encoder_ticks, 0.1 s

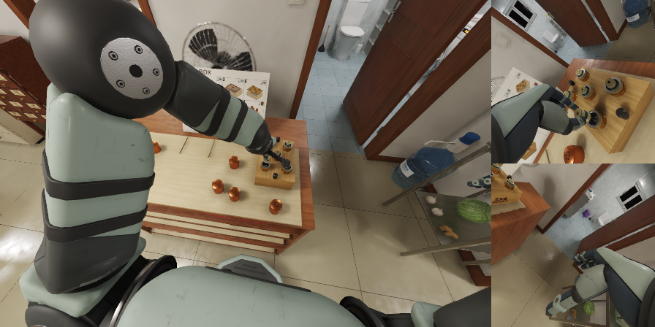R joints 157 1 -82 118 -66 -21 -30, 345 -461 287, 1 0 -100, 100 -4 1, 81, tips 13 -10 103, 18 89 104, 3 90 105, -11 90 102. L joints 147 -9 32 113 19 3 10, 496 4 149, 1 0 -100, -97 23 -1, 5, tips 12 -27 104, 13 -53 106, 5 -37 59, -8 -34 53. Torso joints 710. Base. Head 11 54. Camera 125 12 614, 57 11 -81, 19 -98 0
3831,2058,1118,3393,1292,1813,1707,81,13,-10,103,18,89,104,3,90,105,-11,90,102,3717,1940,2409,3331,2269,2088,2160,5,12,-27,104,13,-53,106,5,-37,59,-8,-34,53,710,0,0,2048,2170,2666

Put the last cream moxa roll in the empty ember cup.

3831,2058,1118,3393,1292,1813,1707,81,13,-10,103,18,89,104,3,90,105,-11,90,102,3715,1936,2410,3341,2271,2111,2168,0,12,-30,103,13,-51,105,5,-37,59,-8,-34,54,710,0,0,2048,2170,2666
